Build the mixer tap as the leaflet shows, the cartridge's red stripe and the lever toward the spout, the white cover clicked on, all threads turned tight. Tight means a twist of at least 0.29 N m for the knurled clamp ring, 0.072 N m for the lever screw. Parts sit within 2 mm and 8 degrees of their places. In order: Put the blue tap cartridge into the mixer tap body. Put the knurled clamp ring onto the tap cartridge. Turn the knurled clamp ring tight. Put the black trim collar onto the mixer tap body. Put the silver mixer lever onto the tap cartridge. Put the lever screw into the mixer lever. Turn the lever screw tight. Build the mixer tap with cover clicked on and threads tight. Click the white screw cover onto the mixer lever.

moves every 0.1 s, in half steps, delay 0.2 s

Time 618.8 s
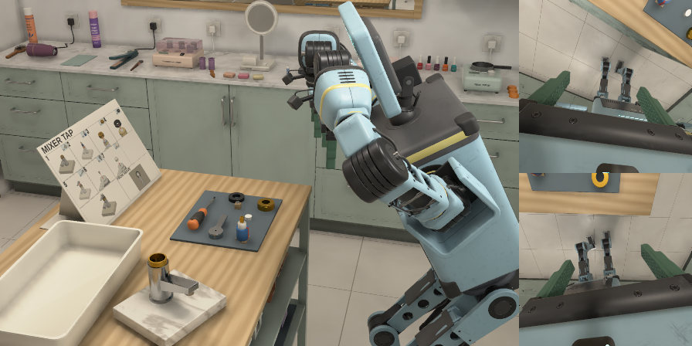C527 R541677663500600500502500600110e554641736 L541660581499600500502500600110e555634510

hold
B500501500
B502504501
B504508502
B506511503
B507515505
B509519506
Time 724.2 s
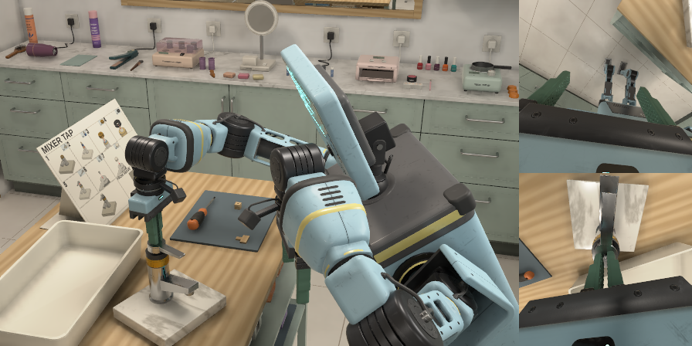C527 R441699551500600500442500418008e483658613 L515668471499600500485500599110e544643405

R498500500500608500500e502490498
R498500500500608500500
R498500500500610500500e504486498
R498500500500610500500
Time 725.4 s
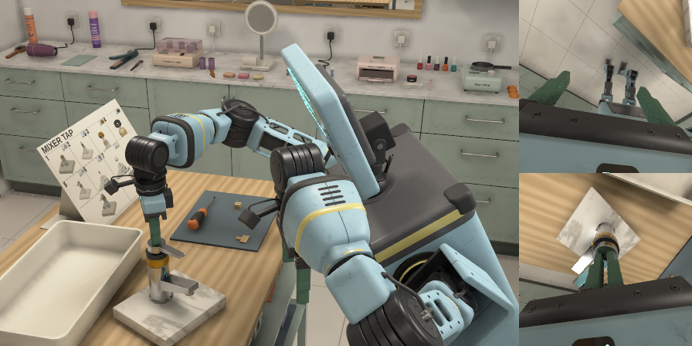C527 R441699551500600501492499600008e486650612 L515668471499600500485500599110e544642405

R498500500500610502500
R498500500500610502500e508480497
R498500500500608500500
R498500500500608500500
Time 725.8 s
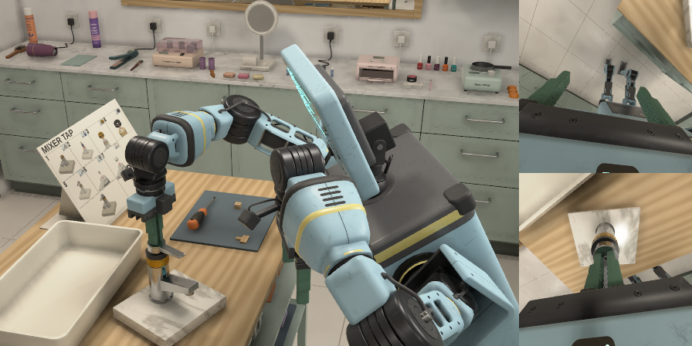C527 R441699551500600501568499574008e488646612 L515668471499600500485500599110e544643405

R498500500500608500500e509480493
R498500500500608502500
R498500500500602502500
R498498500500564500500
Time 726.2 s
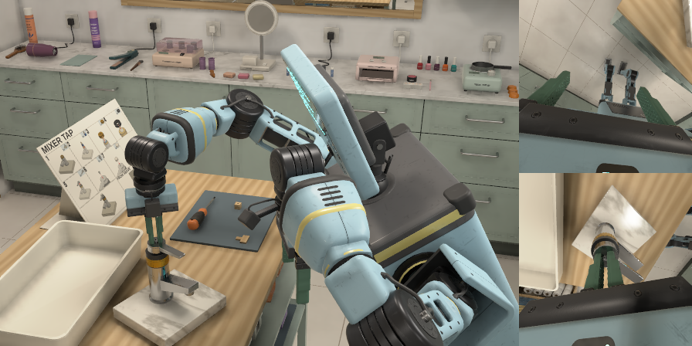C527 R441699551500600501600500502008e489643610 L515668471499600500485500599110e544643405

R498498500500522500500
hold
hold
R498498500500454502510e500502502
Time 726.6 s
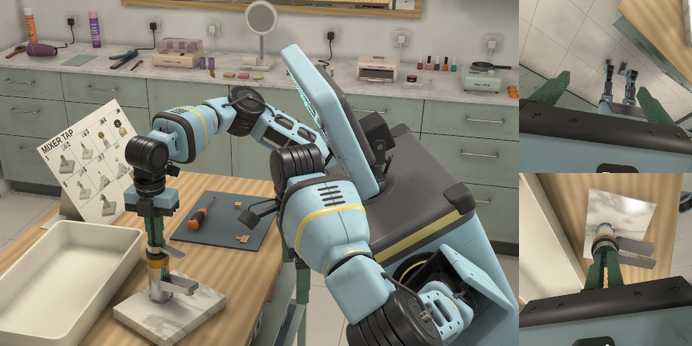C527 R441699551501600501596500473008e490642610 L515668471499600500485500599110e544643405

R498498500500410502508
R498498500500392500500
R500502500500390500500e491516505
R500502500500390500500
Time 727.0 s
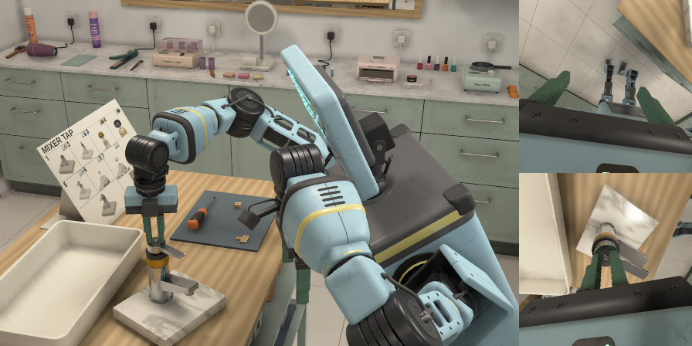C527 R440698551500600501597500526016e489644611 L515668471499600500485500599110e544643405

R502500500500390500500
R502500500500392500500e494514503
R500500500500392500500
R500500500502392500500
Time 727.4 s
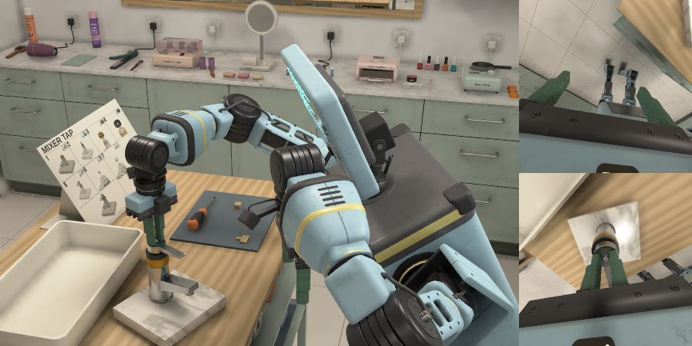C527 R441699551500600500547500588016e487648612 L515668471499600500485500599110e544643405

R500500500500392500500e494514501
R500500500500392500500
R500500500500390500500
R500500500500390500500e496512502
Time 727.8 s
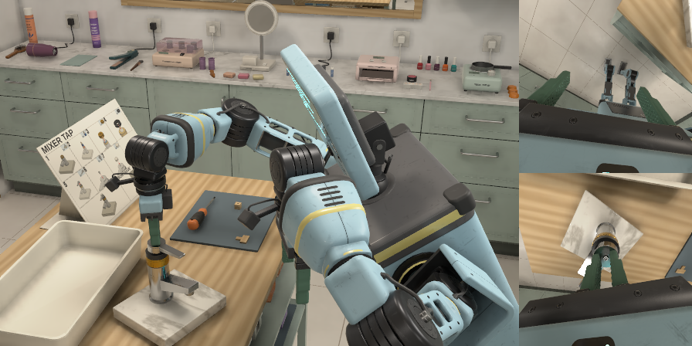C527 R441698551500600500468500595016e486651613 L515668471499600500485500599110e544643405

R500500500500392500500
R500500500500392500500
R500500500500392500500e498510502
R500500500500392502500
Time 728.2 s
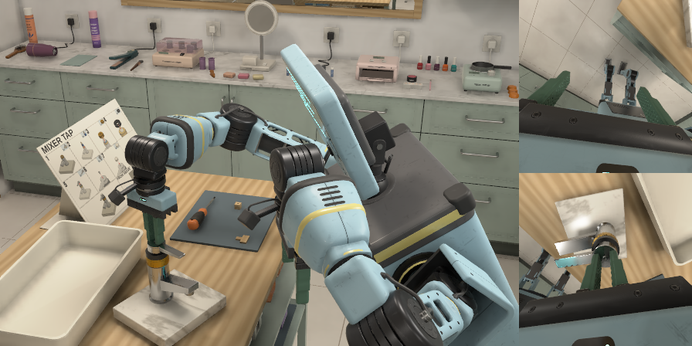C527 R441698551500600500409500541016e485654613 L515668471499600500485500599110e544643405

R500500500500392502500
R500500500502392500500e496510498
R500500500502392500500
R500500498500390500500e498508500
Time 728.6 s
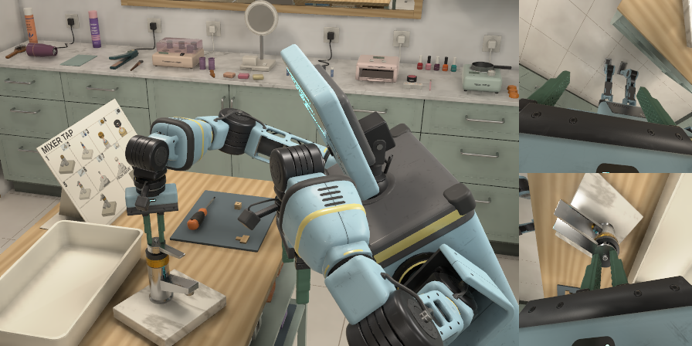C527 R441698551500600501407500462016e484657613 L515668471499600500485500599110e544643405

R500502500500390500500
R500500500500392500500
R500500500500392500500e500506502
R500500500500392500500
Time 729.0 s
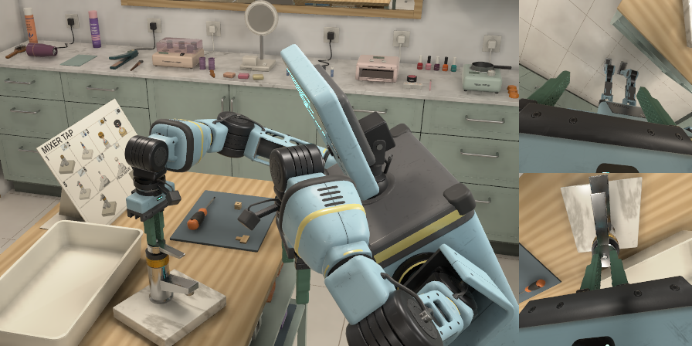C527 R441698551500600501464501407016e483659613 L515668471499600500485500599110e544643405

R500498500500392500500
R500500500500390500500e498508500
R500500500500398500500
R500500500500436500500
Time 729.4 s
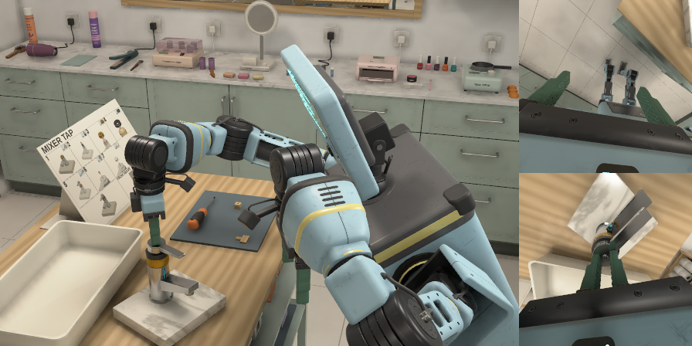C527 R441698551501600501544500410016e482661612 L515668471499600500485500599110e544643405

hold
hold
hold
R500500500500546500484
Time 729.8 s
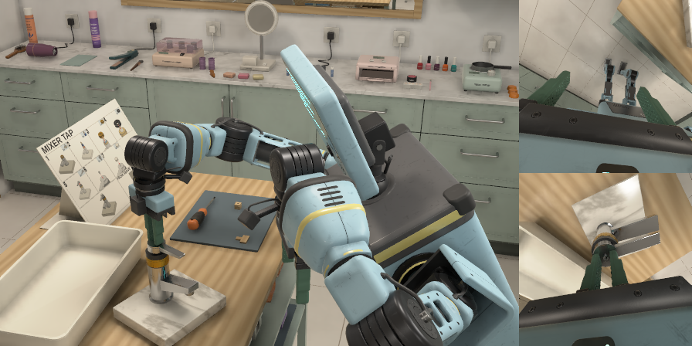C527 R441698551500600501567500426016e482661612 L515668471499600500485500599110e544643405

R500500500500590500500e504488502
R500500500500608500500
R500500500500608500500
R500500500500608500500e504490502
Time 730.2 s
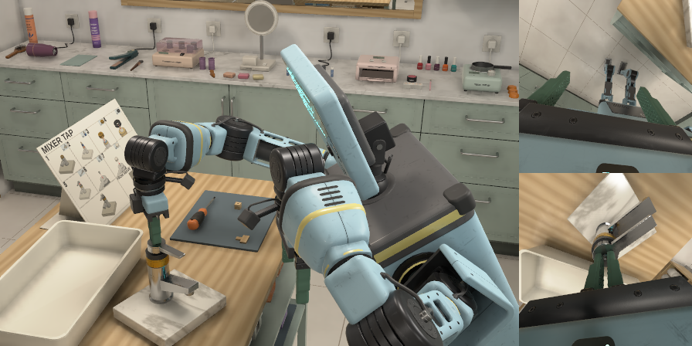C527 R441698551500600501520501402007e483660613 L515668471499600500485500599110e544642405

R500500500500610500500
R500500500500610500500
R500500500500608500500e504488500
R500500500500608500500
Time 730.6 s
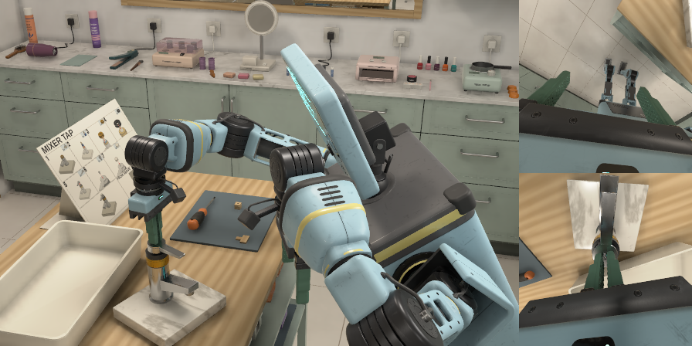C527 R441698551500600500442501418007e483658613 L515668471499600500485500599110e544642405

R500500500500608500500
R500500500500608500500e504484498
R500500500500610500500
R500500498500610500500
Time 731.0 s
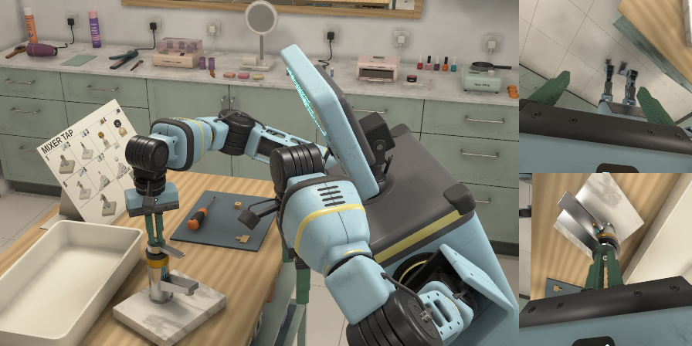C527 R441698551500600500401500486007e484656613 L515668471499600500485500599110e544643405

R498500498500608500500e504486496
R498500500500608500500
R498500500500610500500
R498500500500610500500e504488498
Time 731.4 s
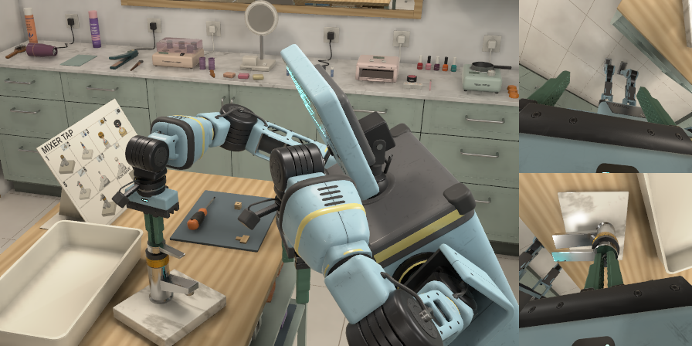C527 R441698551500600501422500563007e485653613 L515668471499600500485500599110e544643405

R498500500500608500500
R498500500500608500500e508482499
R498500500500608500500
R498500500500610500500
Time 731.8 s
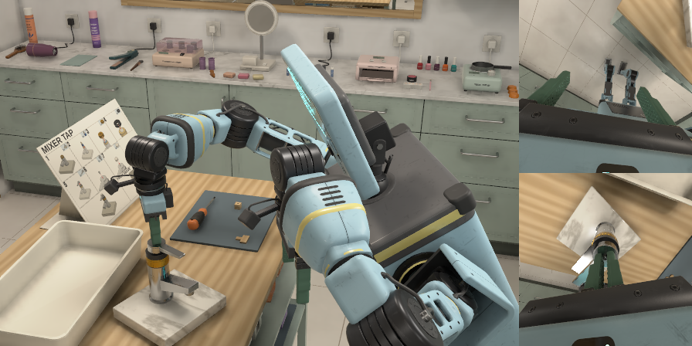C527 R441698551501600501492499600007e486650612 L515668471499600500485500599110e544643405

R498500500500610502500e506484497
R498500500500608502500
R498500500500608500500e509480495
R498500500500608500500
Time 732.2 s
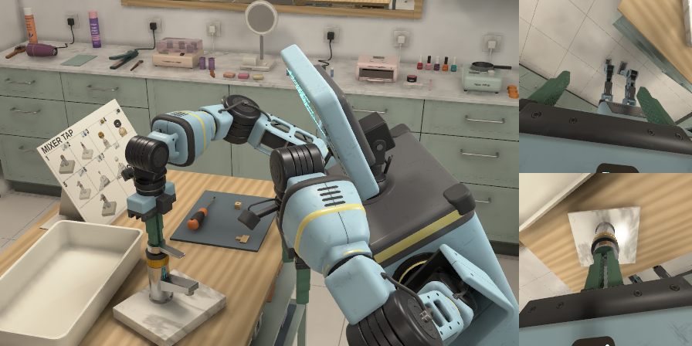C527 R441699551500600501568499574007e487647612 L515668471499600500485500599110e544643405

R498500500500608500500
R498500500500610500500e509482495
R498500500500602500500
R498500500500564500500
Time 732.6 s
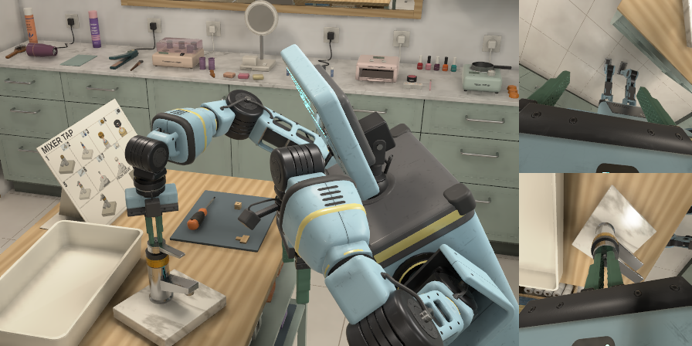C527 R441699551501600500600499501007e489643611 L515668471499600500485500599110e544643405

hold
hold
hold
R500500500500456502510e500500502
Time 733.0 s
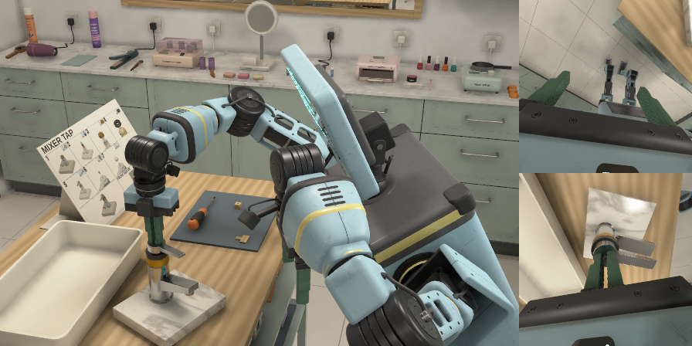C527 R441699551501600500596500473007e490642610 L515668471499600500485500599110e544643405

R500500500500410502508
R500500500500394500500
R500500502500394500500e491518505
R500500500500394500500
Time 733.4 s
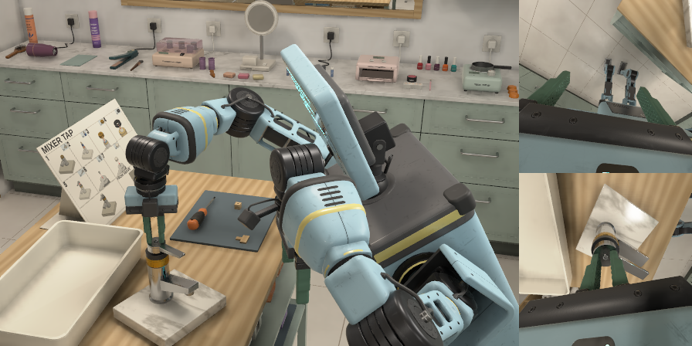C527 R441699551500600500597500525015e489644611 L515668471499600500485500599110e544643405

R500500500502394500500
R500500500502394500500e494514501
R500500500500394500500
R500500500500394500500
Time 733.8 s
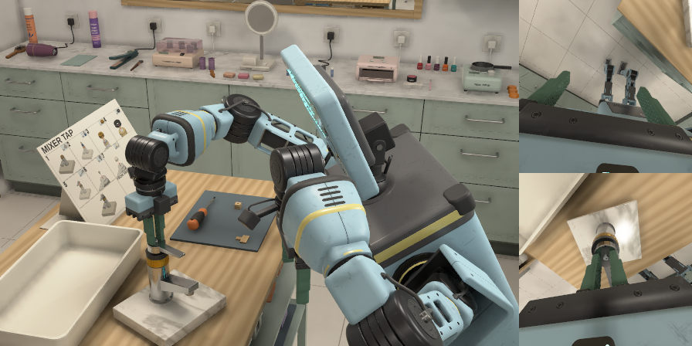C527 R441698551500600501550499587015e487648612 L515668471499600500485500599110e544643405

R500502500500394500500e494512501
R500500500500394500500
R500500500500394500500
R500502502500394500500e496512502
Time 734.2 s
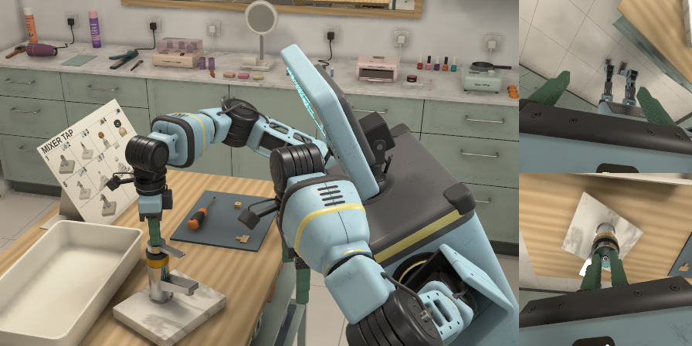C527 R441698551500600500473500596015e486651613 L515668471499600500485500599110e544642405

R500500502500394500500
R500498500500394500500
R500500498500394500500e498510502
R500502500502394502500
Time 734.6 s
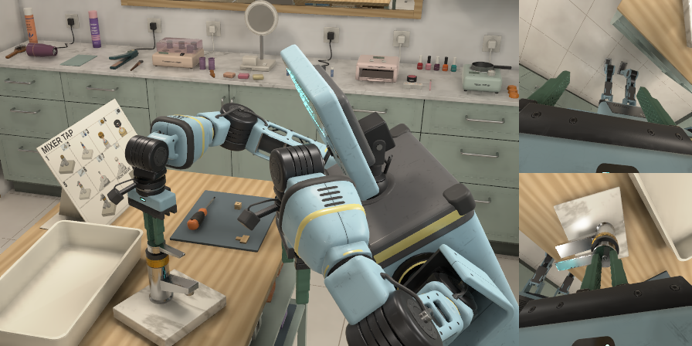C527 R441698551500600500412500548015e485654613 L515668471499600500485500599110e544643405

R500500500502394502500
R500500500500394500500e498510502
R500500500500394500500
R500500500500394500500
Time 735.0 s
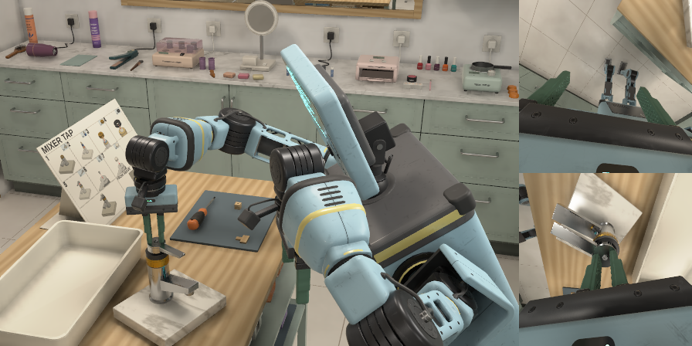C527 R441699551500600500405500470015e484656613 L515668471499600500485500599110e544643405

R500500500500394500500e496508498
R500500500500394500500
R502500500500394500500
R500502500500394500500e498508500
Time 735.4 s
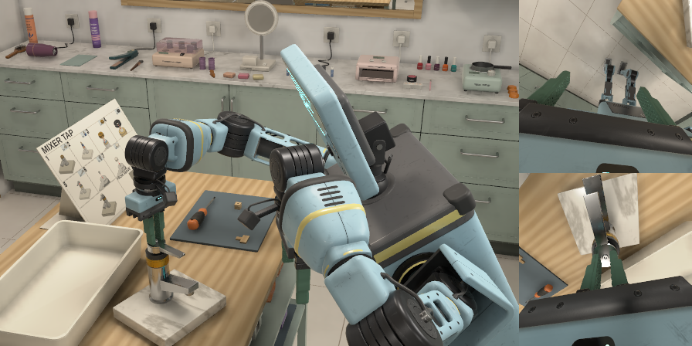C527 R441698551500600500455500411015e483659613 L515668471499600500485500599110e544643405

R500500500500400502500
R500500500500438502500
R500500500500478500500
hold
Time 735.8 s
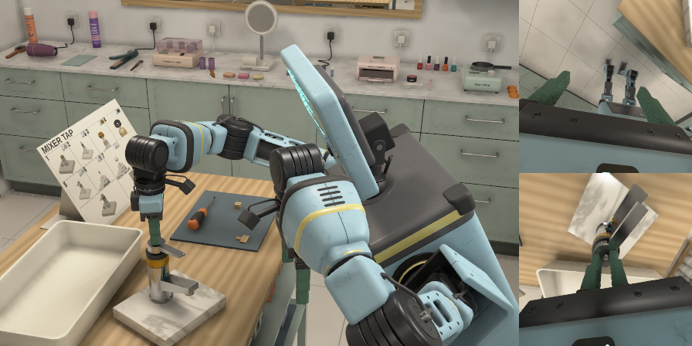C527 R441699551500600500519500402015e483660613 L515668471499600500485500599110e544643405

hold
R500500500500546500485
R500500500500590500500e504490502
R500500500500604500500
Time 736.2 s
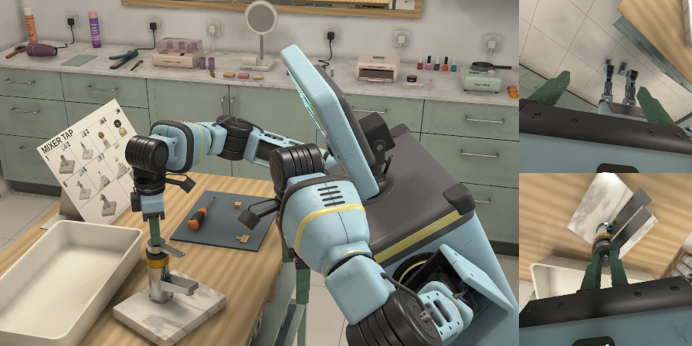C527 R441699551500600500508500400009e483660613 L515668471499600500485500599110e544643405

R500500502500606500500e504490502
R500500502500606500500
R500500500500606498500e504486498
R500500500500606498500
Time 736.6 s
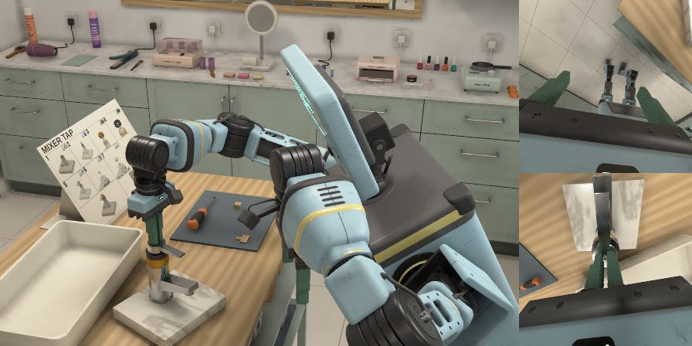C527 R441699551500600500435500424007e483658613 L515668471499600500485500599110e544643405

R500500500500606500500
R500500500500606500500e504488500
R500500500500606500500
R500500500500606500500
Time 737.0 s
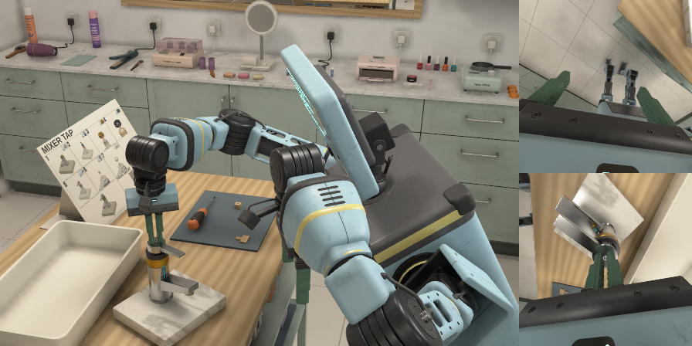C527 R441699551500600500400500494007e484656613 L515668471499600500485500599110e544643405

R500500500500606498500e504488498
R500500500500606498500
R500500500500606500500e506484499
R500500500500606500500
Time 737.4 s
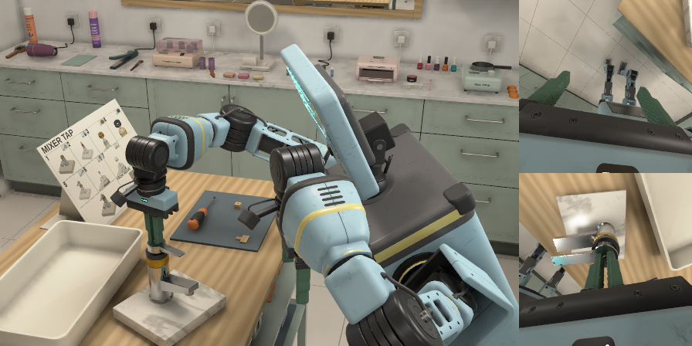C527 R441699551500600500426500567007e485653613 L515668471499600500485500599110e544643405

R500500500500606500500
R500500500500606500500e506484499
R500500500500606500500
R500500500500606500500
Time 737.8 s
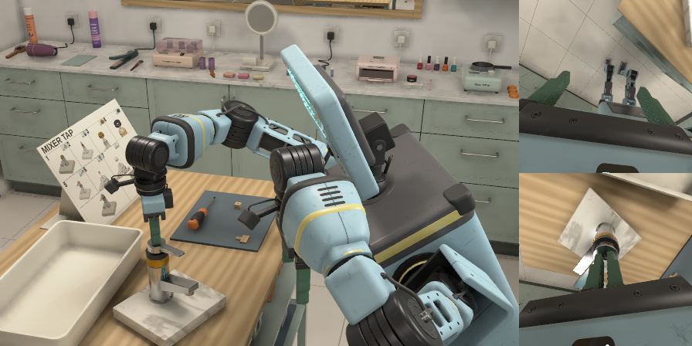C527 R441699551500600501497499600007e486650613 L515668471499600500485500599110e544643405

R500500500500608500500e507482495
R500500500500608500500
R500500500500606500500
R500500500500606500500e508482497
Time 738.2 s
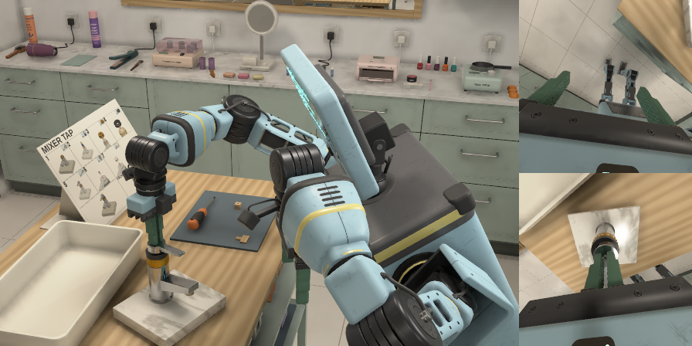C527 R441699551500600501570499572007e487647612 L515668471499600500485500599110e544643405

R500500500500606500500
R500500500500606500500e511480495
R500500500500600500500
R500500500500564500500
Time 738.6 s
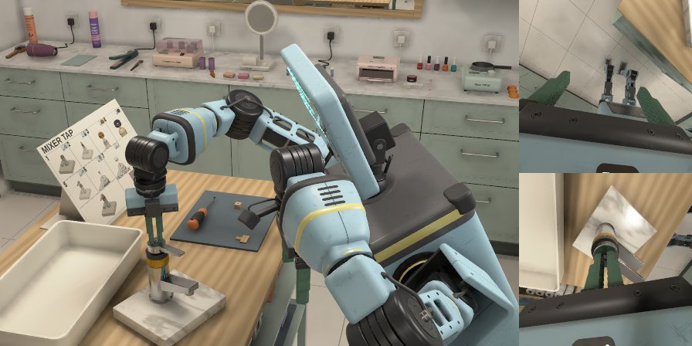C527 R441699551500600501600500501008e489643611 L515668471499600500485500599110e544643405

hold
hold
hold
R500500500500500500540
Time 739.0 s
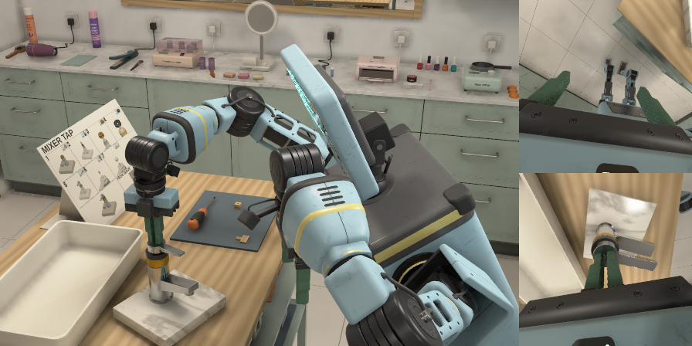C527 R441699551500600501596500473007e490642610 L515668471499600500485500599110e544643405

R500500500500500500540
R500500500500500500539
hold
hold
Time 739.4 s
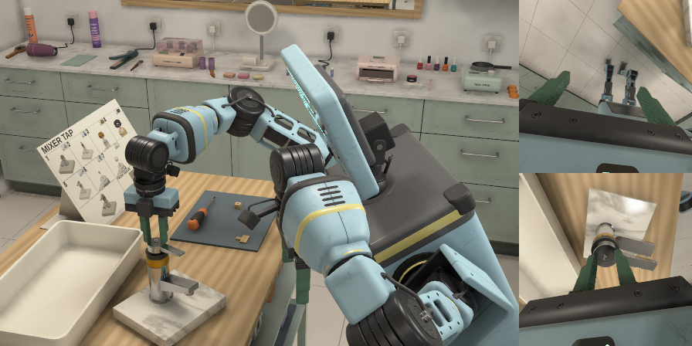C527 R441699551500600501596500473044e490642610 L515668471499600500485500599110e544643405

hold
R500490500
R500476500
R503468514502500500500
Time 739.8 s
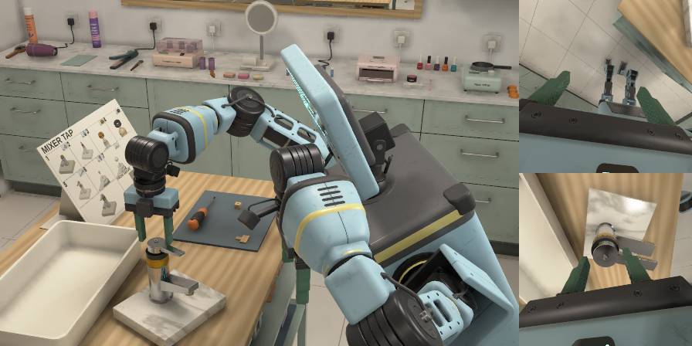C527 R441698551500600501596500473055e490642610 L515668471499600500485500599110e544643405

R506470541504500500500
R509480571508500499500e519488544
R512490596510500497500e524488555
R513498606513500495500
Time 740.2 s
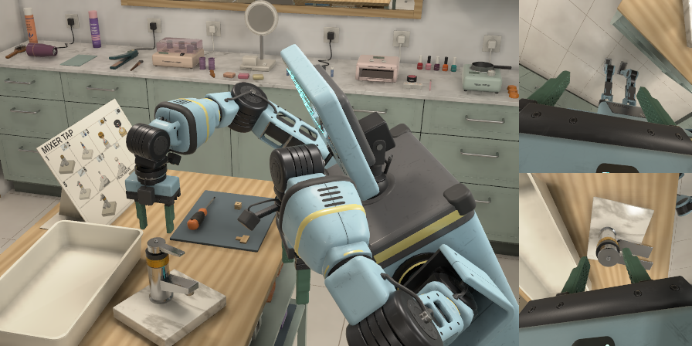C527 R442692560501600504596500473055e492639615 L515668471499600500485500599110e544643405

R515504608515500495500
R515508608517500496500
R515510608515500495500e521522565
R515514608515500495500e521526565
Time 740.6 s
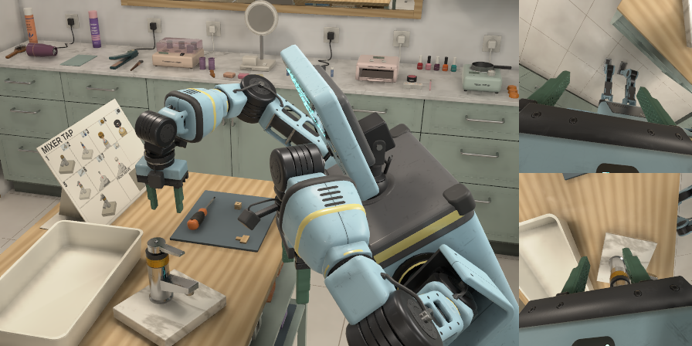C527 R445693583504599514596500473055e498640629 L515668471499600500485500599110e544643405

R513520608515500495500e526522559
R513524606517500496500e526524555
R513528604517500496500e524540557
R513532602514500497500
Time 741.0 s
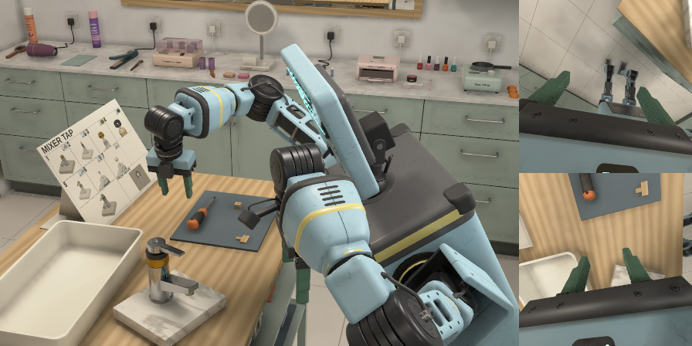C527 R449697606507597524596500474055e504646643 L515668471499600500485500599110e544643405

R514540600515500495500
R512544596515500495500
R512554592515500495500e524548543
R510564581514500497500
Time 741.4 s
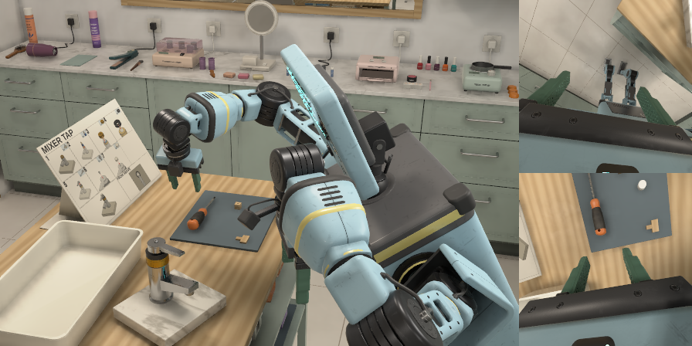C527 R452705628510593534596500474055e510654654 L515668471499600500485500599110e544643405

R509576571516500498500
R506578555516500498500
R504572535515500495500
R502558518512500497500
